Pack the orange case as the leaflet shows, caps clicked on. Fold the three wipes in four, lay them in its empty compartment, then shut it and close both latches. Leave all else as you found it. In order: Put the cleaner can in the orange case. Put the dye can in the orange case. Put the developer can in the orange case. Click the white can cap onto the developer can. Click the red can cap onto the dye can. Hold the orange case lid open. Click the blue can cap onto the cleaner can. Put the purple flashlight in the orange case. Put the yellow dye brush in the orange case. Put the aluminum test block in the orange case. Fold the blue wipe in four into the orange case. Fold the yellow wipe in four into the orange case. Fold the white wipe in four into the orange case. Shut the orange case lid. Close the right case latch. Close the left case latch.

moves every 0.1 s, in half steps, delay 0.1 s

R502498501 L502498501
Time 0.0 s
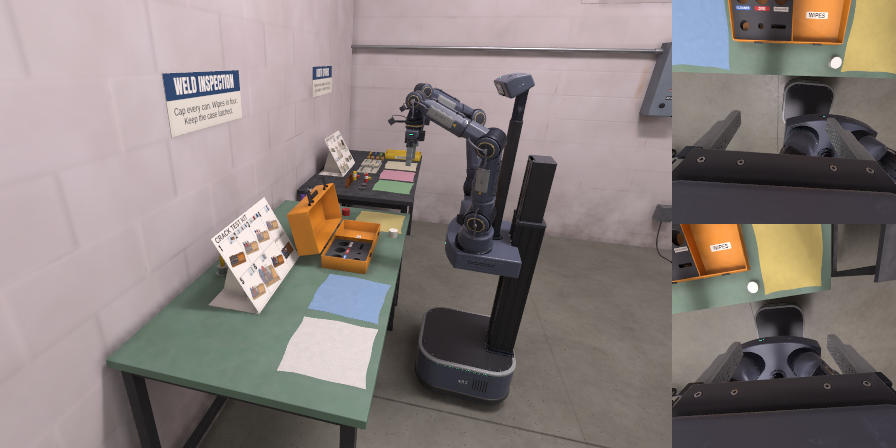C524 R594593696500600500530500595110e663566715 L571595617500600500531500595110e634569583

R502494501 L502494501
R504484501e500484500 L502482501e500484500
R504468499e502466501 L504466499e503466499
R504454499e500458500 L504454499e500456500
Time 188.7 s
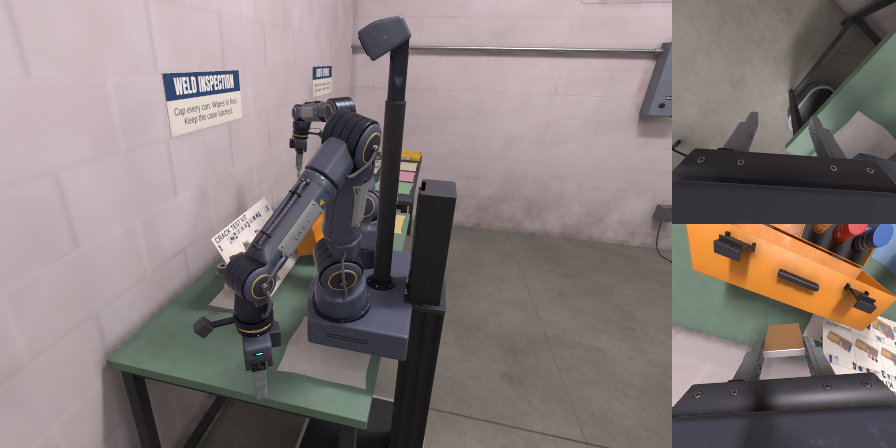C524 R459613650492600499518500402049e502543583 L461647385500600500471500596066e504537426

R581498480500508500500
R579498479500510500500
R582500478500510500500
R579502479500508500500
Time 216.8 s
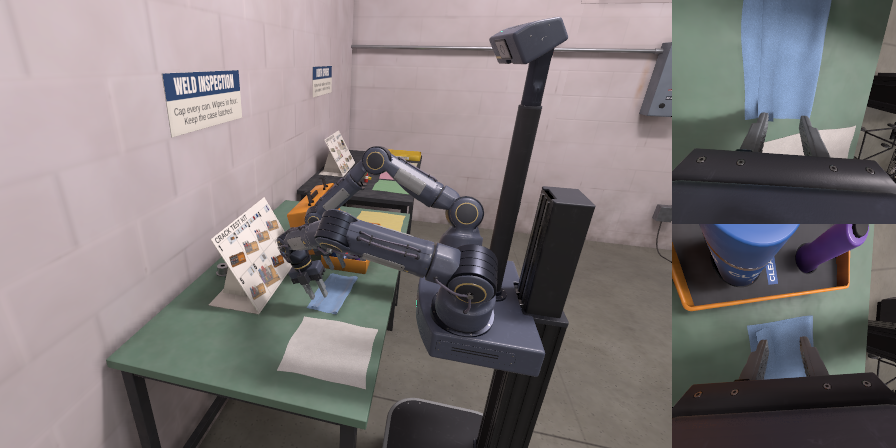C524 R503691571537593502589465472040e534581565 L486691521537593501589465472040e499600461

R531504490499504534500 L531504490499502534495
R531504490499504534493 L533506491499504534495
R533506491498502535500 L533506491501504534500
R531506490499502532500 L531506490499502532500
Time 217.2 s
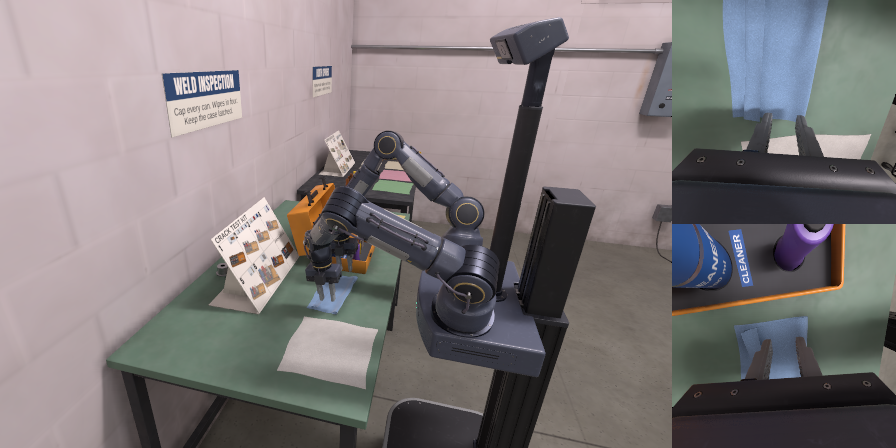C524 R510692569512599501595488470030e543568568 L493693519512599500595489470030e504586460

R527516490499502521500 L528516493500502519500
R519528494 L520528497
R516536497 L517536495500500500500
R516534497 L517534495
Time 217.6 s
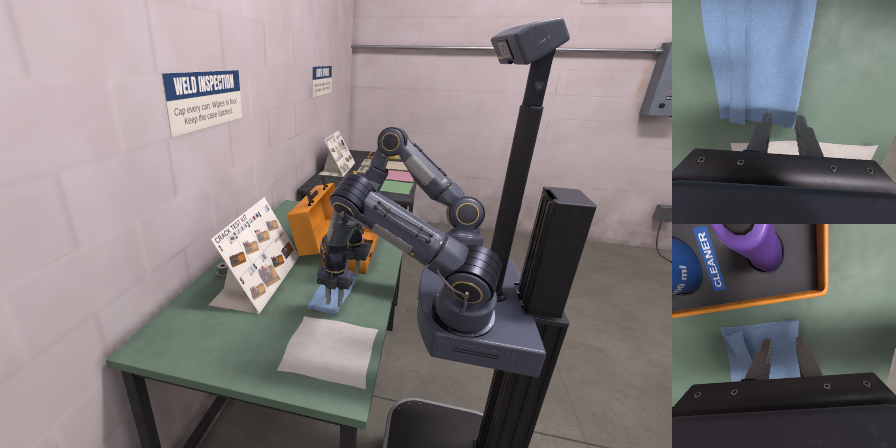C524 R515697567500600500595500470030e546565568 L498697518500600500595500469030e508580466

R514522496 L513522498
R507510498 L504510499
R503508499 L501508498
R500508500 L501508498
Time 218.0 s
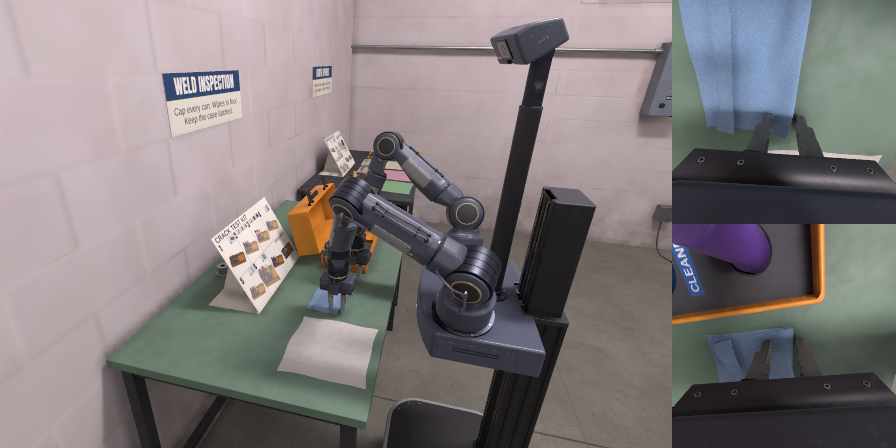C524 R517702567500600500595500470030e543569568 L500702518500600500595500469030e508582468

hold
R501500498
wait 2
R500500500500500500495 L501502498500500500495
R498502499 L500502500
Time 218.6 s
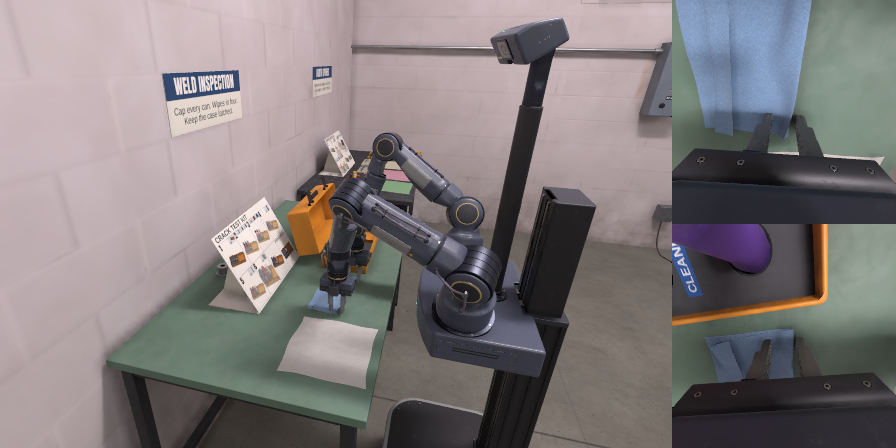C524 R517703567500600500595500469030e542570568 L500703518500600500595500469030e508583469

R498502499500500500493 L498502499500500500493
R498502499 L498502499
R500502500500500500493 L498502499500500500493
R498502499
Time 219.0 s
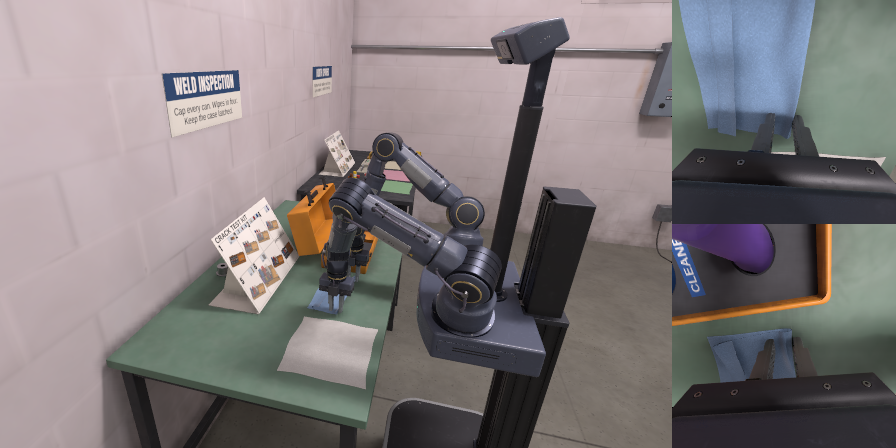C524 R516703567500600500595500469023e542570568 L500703518500600500595500469023e508583469

R500502500501500498494 L499502497500500500494
R498502499 L498502499
R500502500500500500496 L498502499500500500497
R500502500 L499502497
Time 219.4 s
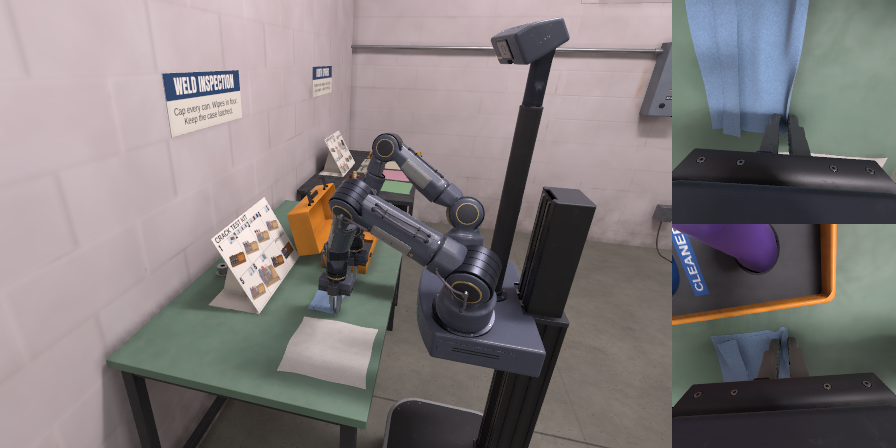C524 R515703568500600500595500469011e542570568 L499703518499600500595501469011e507584469

R500502500500500500497 L499502497500500500497
hold
R500502500 L499502497
hold
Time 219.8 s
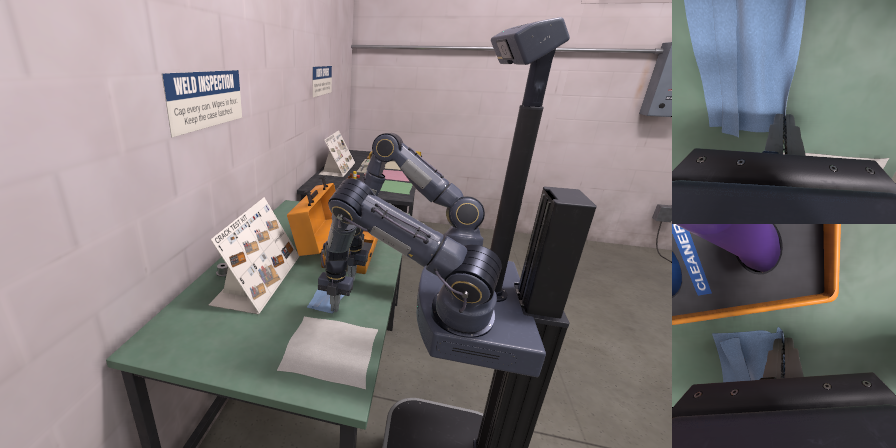C524 R515703568499600500595501470002e542570568 L498703518499600500595501469002e507584469

hold
R502502501500500500504 L501502496500500500504
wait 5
R497486501 L494486498
R490472503 L489472500
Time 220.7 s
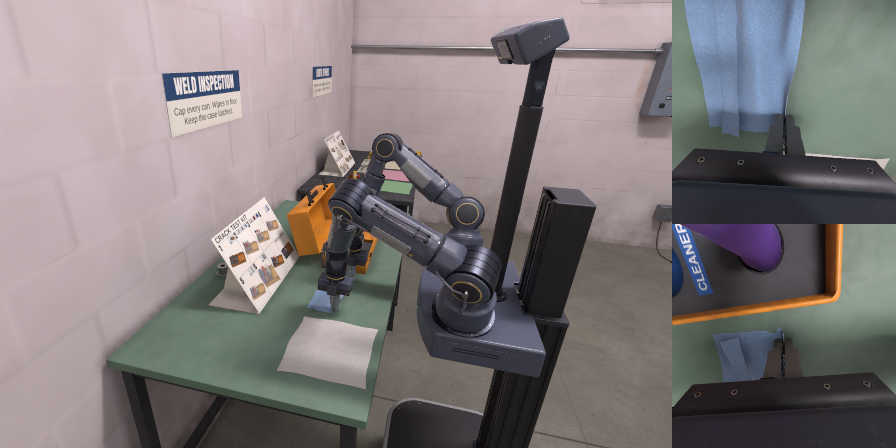C524 R515703568499600500595501470002e542570568 L498703518499600500595501469002e507584469

R489464502 L488466504
R489464502 L489464502
R486464504e518484510 L489462502
R487464502 L489462502
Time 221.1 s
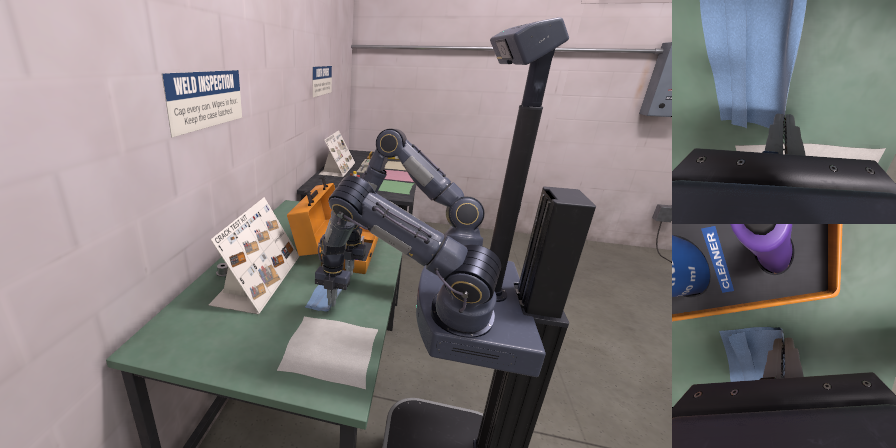C524 R512696569499600500595501470002e545566568 L495696519499600500595501469002e508581466

R489460502 L489462502
R489460500 L491460501500498500500
R487456500500498500500 L492458497501496498500
R486454497500496500500 L493454495500496500500
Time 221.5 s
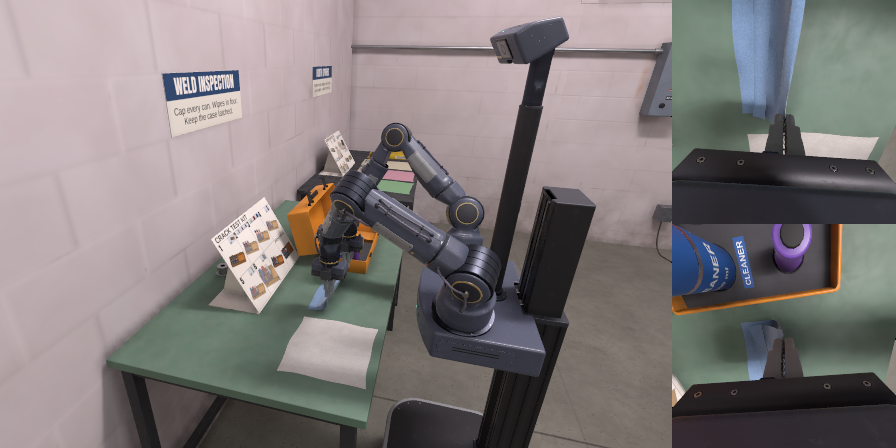C524 R509688569500600500595500470002e550562569 L493688520500600500595500470002e509577463

R487452495500494500500 L494452494500496500500
R485450495500494500500 L496450494500494500500
R485450495500494500500 L494450492500494500500
R485452495500494500500 L497452490498494499500
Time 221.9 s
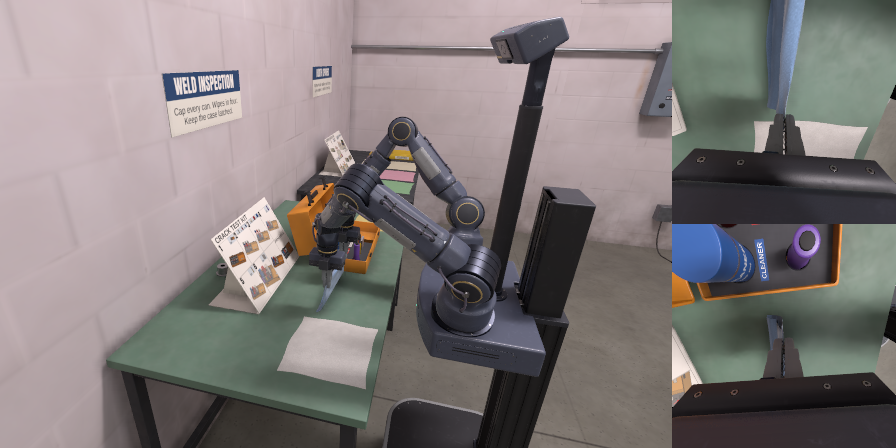C524 R506678569499600500596500473002e554557569 L491678519500600500596500473002e511571459

R486456493500490500500 L500456487500490500500
R484462490500488500500 L505462487500488500500
R483472488500486500500 L510474482500484500500
R481480487500482500500 L518482479500482500500
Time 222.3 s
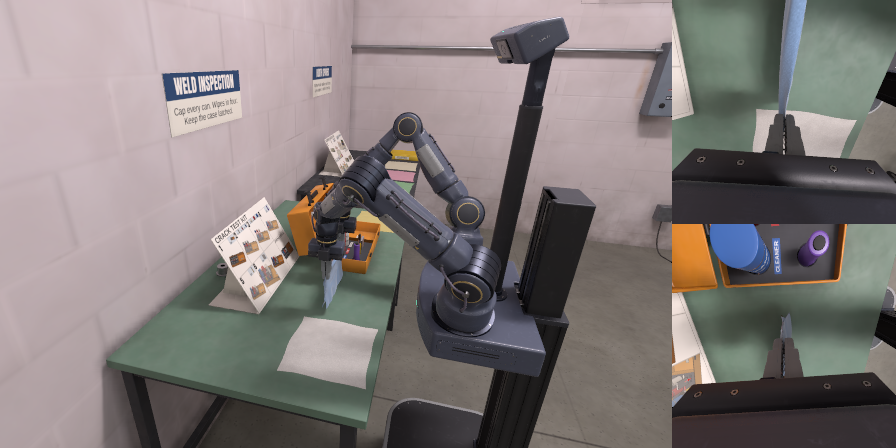C524 R502668567500600500598500480002e558554568 L491668516500600500598500480002e514566455

R483490483500478500500 L521488478500478500500e510484482
R481494481500476500500 L523494476500476500500
R480498478500474500500 L528498476500476500500
R480500478500474500500 L527500478500474500500
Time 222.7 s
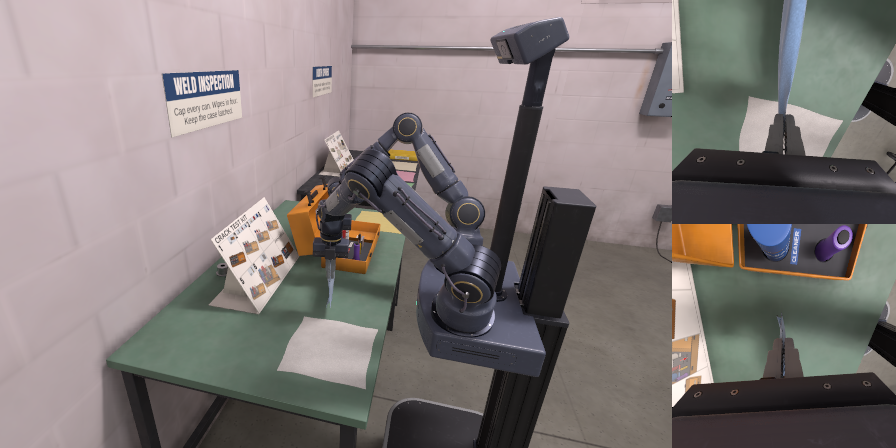C524 R498666564500600500600500496002e557555567 L495666512500600500600500496002e517561452

R481500476500474500500 L527500478498474499500
R482500474500474500500 L529500478498474499500
R482500472500474500500 L528500480500474500500
R480500472501474503500 L528500482500474500500
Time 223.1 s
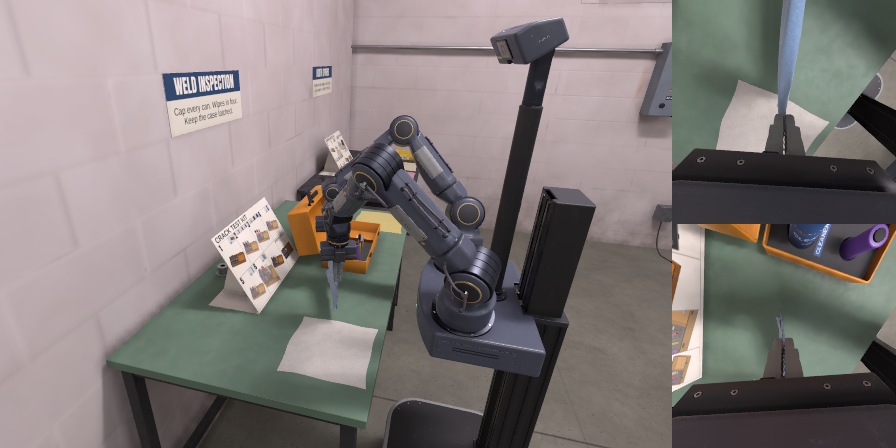C524 R493666559500600500599500515002e553557566 L501666507500600499599500515002e521557451

R480498472501474503500 L528500482500474500500
R481500470500474500500 L527500484500474500500
R481500470500474500500e481518500 L526498486500474500500
R484500469500474500500 L526500486500474500500
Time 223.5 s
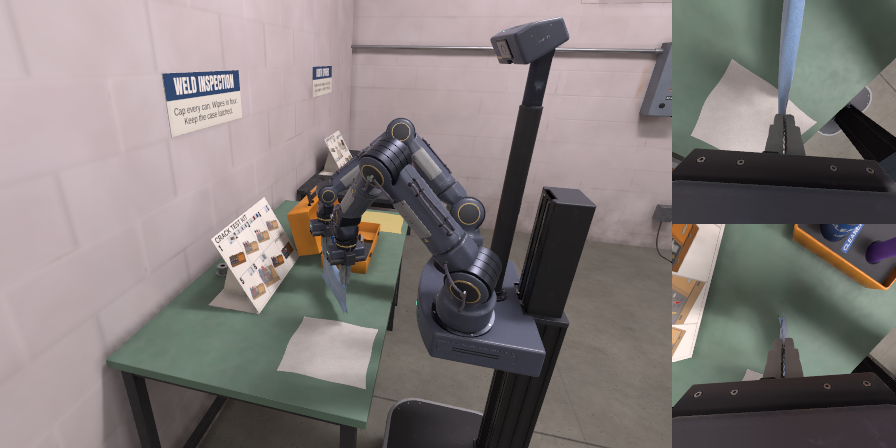C524 R489666553500600500594500534002e550559564 L506666504500600500594500535002e525554450

R484498469500474500500 L526500488500474500500
R484500467500474500500 L526500488500474500500
R485500465500474500500 L524500487500474500500
R486500463500474500500 L523500489500474500500
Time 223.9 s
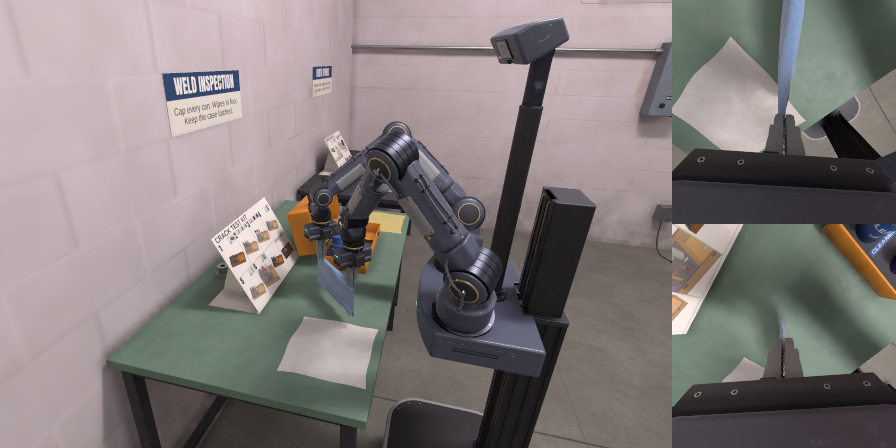C524 R485666546500600500585500552002e546562563 L512666501500600499585500552002e528551450

R486500463500474500500 L524500492500476500500
R486500463499474502500 L524498493500474500500
R486498461499474502500 L521498495500474500500
R487498459500474500500 L521500495500474500500
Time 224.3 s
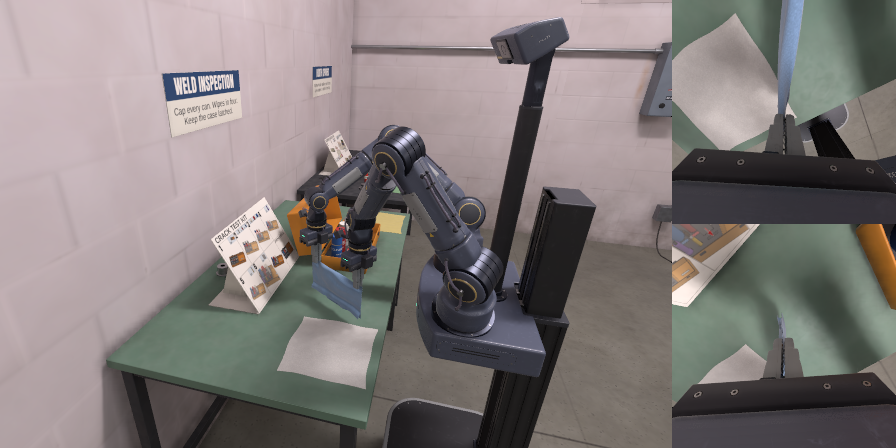C524 R481667538500600500573500568002e543564560 L516666500500600500573500568002e532548451

R489500460500474500500 L521500495500474500500
R491500461500474500500 L518500496500474500500
R491498459500474500500 L518500496500474500500
R492500457500474500500 L516500497500474500500
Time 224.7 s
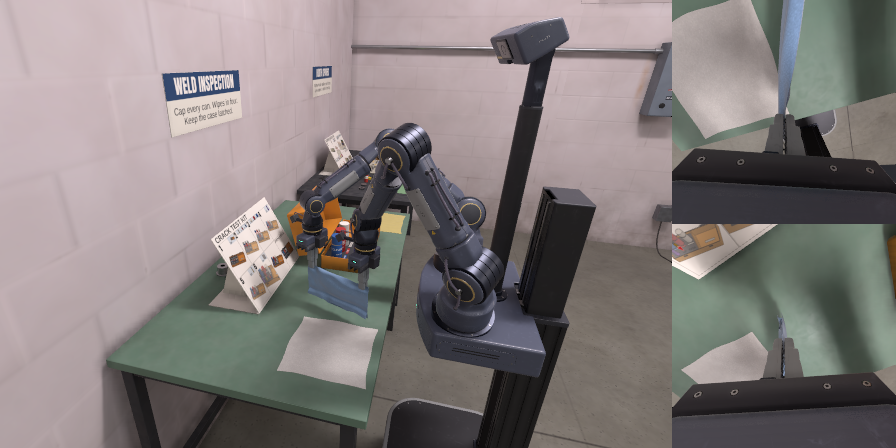C524 R478667529500600500558500581002e540567556 L520667499500600500558500581002e535546452

R492500457499474502500 L516500497500474500500
R494500457499474502500 L515500499500476500500
R494498457500474500500 L515500501500476500500
R495500460500476500500 L513500500500476500500
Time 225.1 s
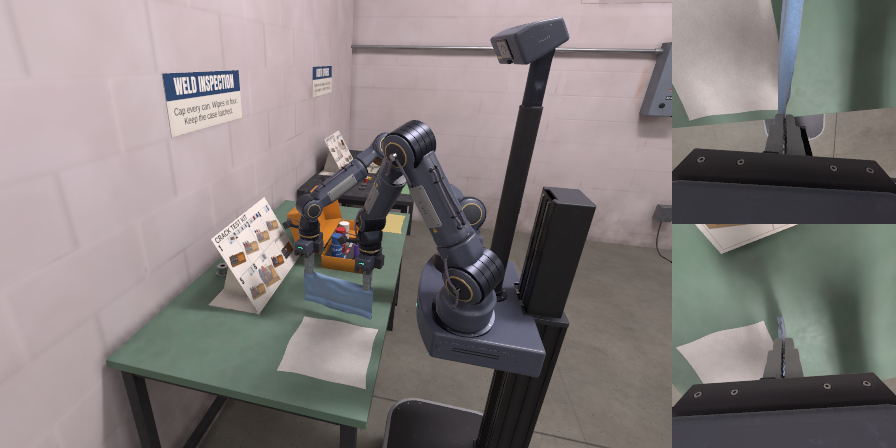C524 R476667520500600500541501591002e537569552 L523667498500600500541500591002e537545454

R499500474500486500500 L509500499500484500500
L504498499
hold
hold
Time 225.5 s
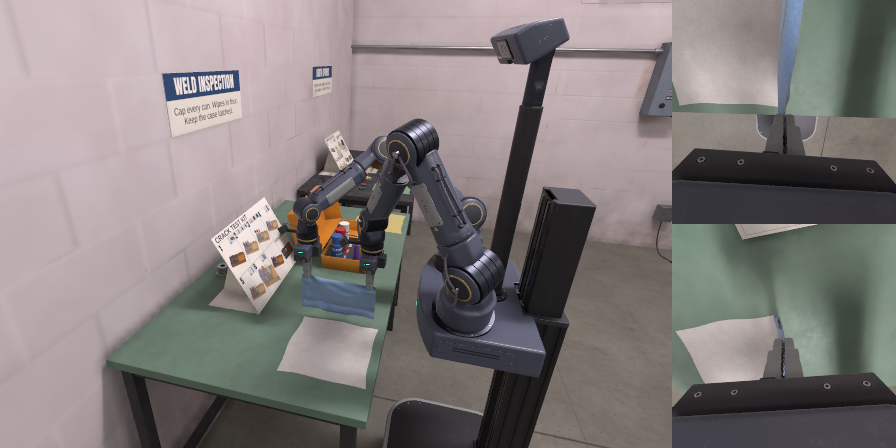C524 R476667514500600500531500595002e535571549 L525667498500600500530500595002e539545455

hold
hold
hold
hold
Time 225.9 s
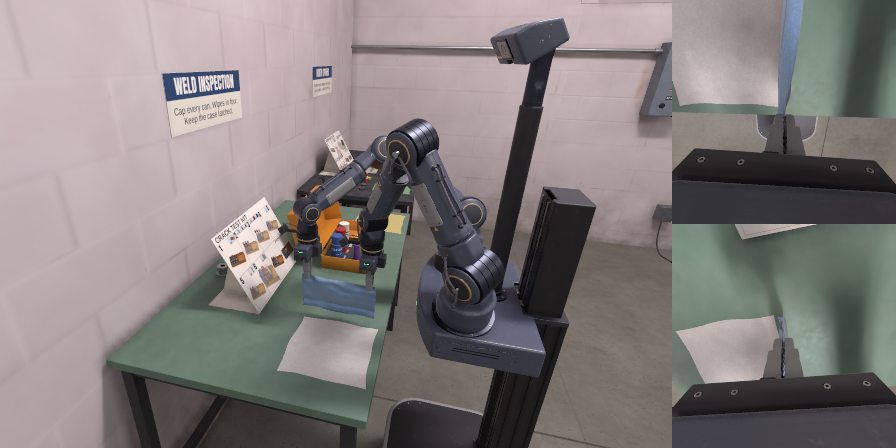C524 R476667515500600500531500595002e535571549 L525667498500600500530500595002e539545455

hold
hold
hold
hold
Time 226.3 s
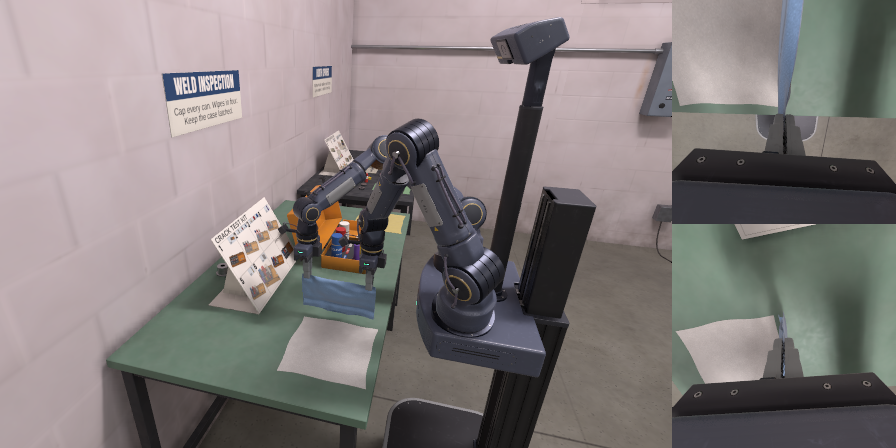C524 R476667515500600500531500595002e535571549 L525667498500600500531500595002e539545455

hold
hold
hold
R503508503497500501500 L503508503497500503500
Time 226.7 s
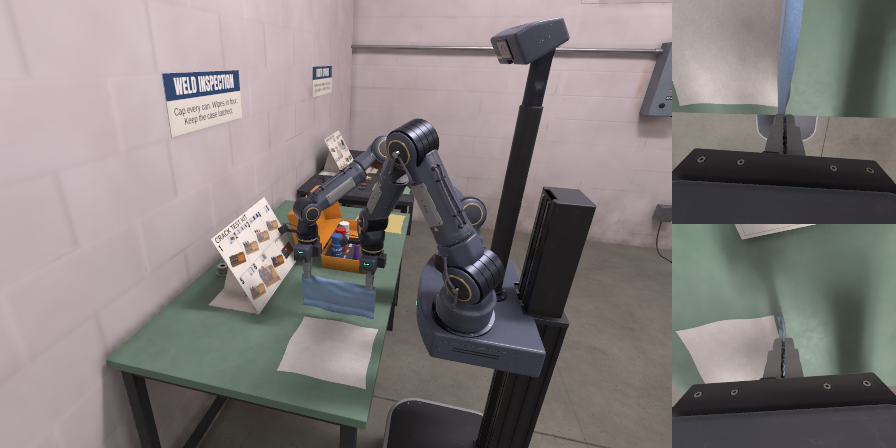C524 R476667515500600500531500595002e535571549 L525667498500600500531500595002e539545455

R504518508492500504500 L504518506492500504500
R505522510490500503500 L505522510490500503500
R506520513490500503500 L506522513490500503500
R507522515490498503500 L507522515490500503500
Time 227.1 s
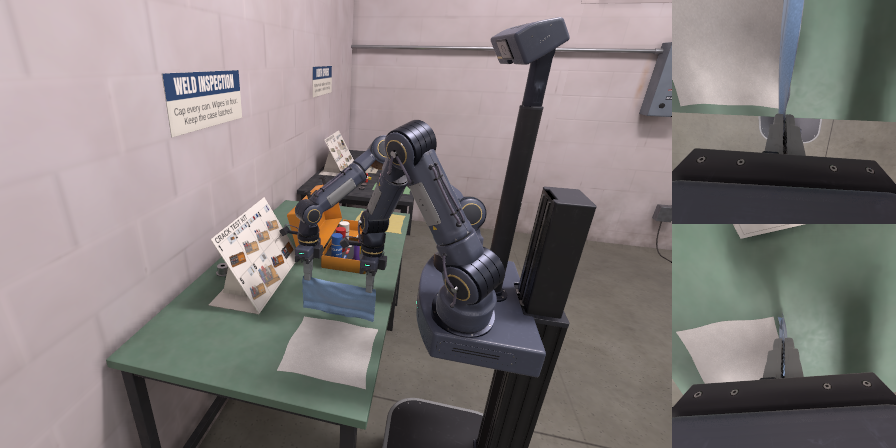C524 R476670516499600495531505595002e535572552 L525670500499600495531505595002e539546461

R508522520490498505500e503512539 L510524520490500503500
R509522522490500505500 L509524522492500504500
R510522525490500503500 L511524523492500504500
R510522525490500503500 L511522523490500503500
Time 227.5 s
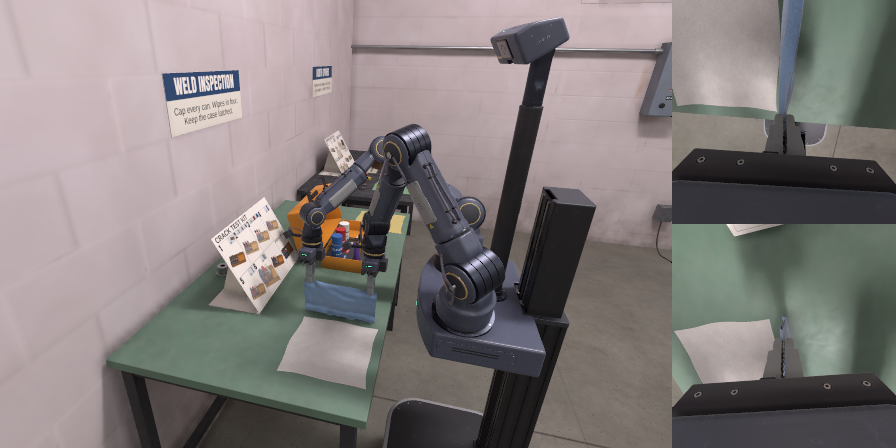C524 R477675519496599489530512595002e536573560 L527675503497599489531512594002e539550472

R510524525490500503500 L510522525490500505500
R511524523490500503500 L510524525490500503500e501528545
R511522523490500503500 L511524523492500504500e500530540
R509522522490500503500 L509522522492500504500
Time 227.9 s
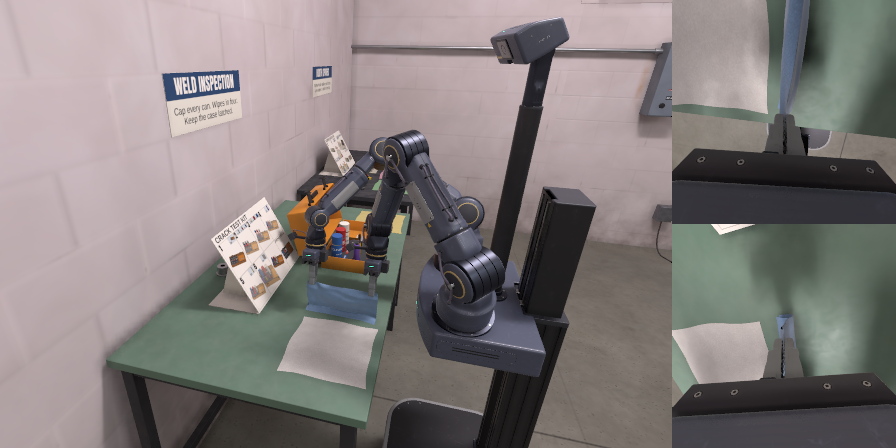C524 R479680525494598482530519594002e537576567 L528680509494598482530519593002e541555483

R508522524490500503500 L510522525490500503500
R509522522492500504500 L508522524490500503500
R511522523492500504500 L509524522492500504500
R511522523490500503500 L510522520492500504500
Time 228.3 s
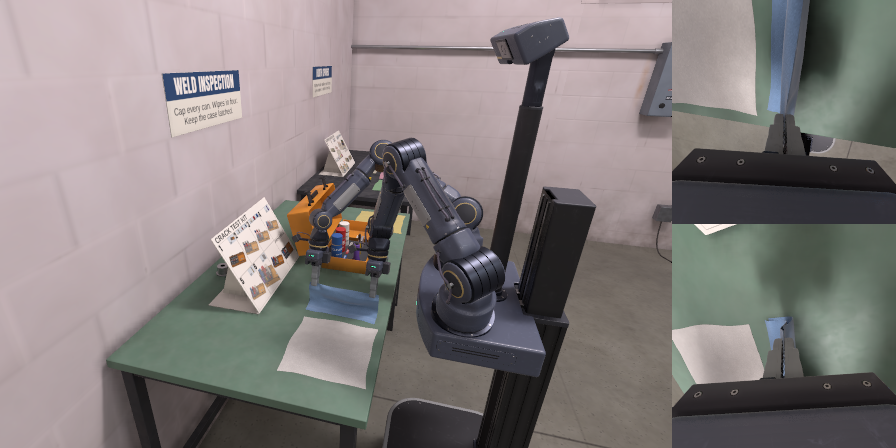C524 R481686531492596474529527592002e539580575 L530686515492596474530527591002e542562492

R509522522490500503500 L511522523490500503500
R509524522490500503500 L510524525490500503500
R509522522490500505500 L509524522492500504500
R511524523490500505500 L509524522492500504500
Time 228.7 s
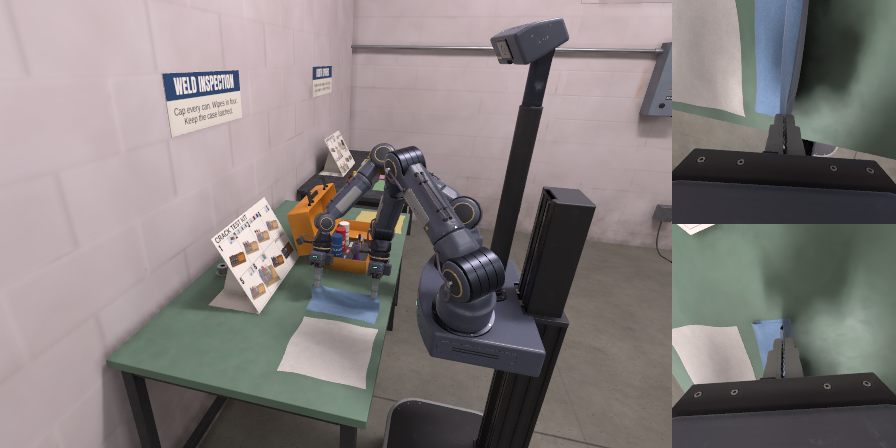C524 R483691536490594467529534590002e541585583 L532691520490594467529534589002e545569500

R509522522490500503500 L509522522490500503500
R509520522490500503500 L509520522490500503500
R510518520492500504500 L508520520490500503500
R509516518492502504500 L509516518492500504500
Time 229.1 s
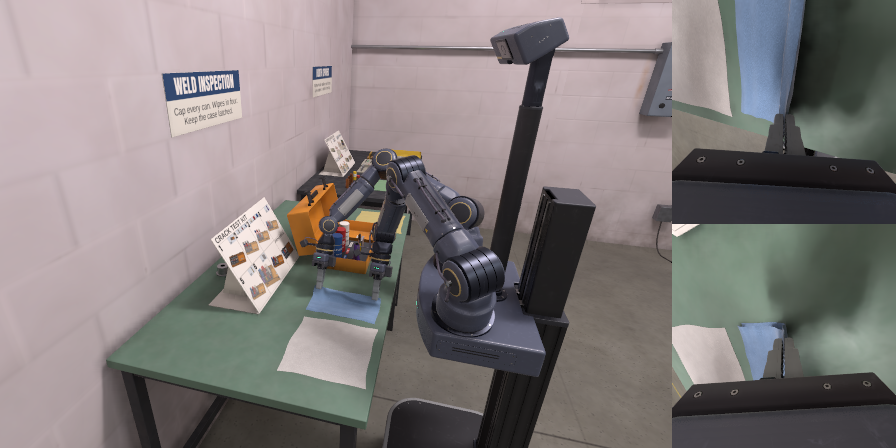C524 R484697542488591460528542587002e545591591 L534697526488591461528541587002e547577507

R507512517490502503500 L507514515492500504500
R505510515490500503500 L507512515490500503500
R505510515492500504500 L505508515490500503500
R504504508495500502500 L504504508
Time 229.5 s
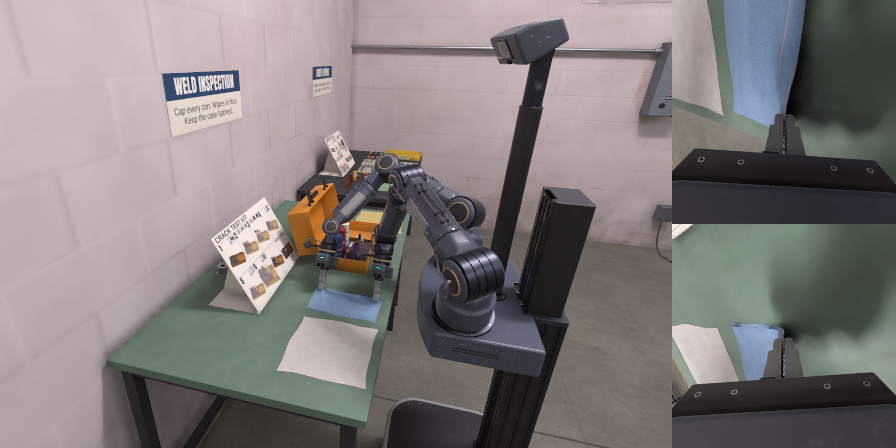C524 R486700546485588454527548583002e549597597 L535700530486588454527548584002e550584512

L502500501499500502500
hold
hold
hold
